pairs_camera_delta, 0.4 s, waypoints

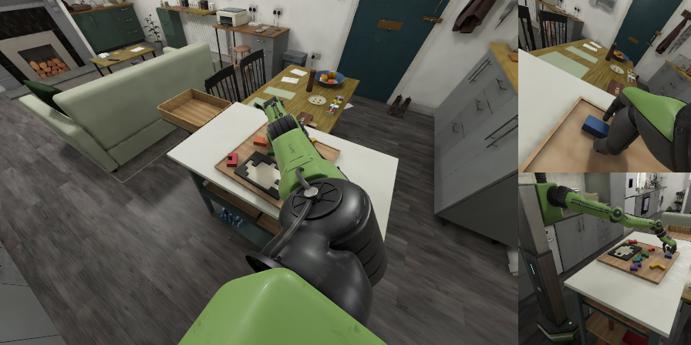R 86 -247 944, -10 54 84, 59 -65 48, 24, tips 15 20 124, 15 73 125, 6 44 74, -10 40 66. Base. Head -53 52. Camera 626, 0 -62 -78

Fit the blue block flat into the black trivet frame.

position x=+0 y=+2 z=+2 rotation rx=+0.4 ry=+0.1 rz=-0.1 grip=-7 thumb thumb_x=+0 thumb_y=+8 thumb_z=+0 index index_x=+0 index_y=-8 index_z=+0 middle middle_x=+0 middle_y=+0 middle_z=+0 ring ring_x=+0 ring_y=+0 ring_z=+0 | base forward=+0 left=+0 turn_left=+0.0
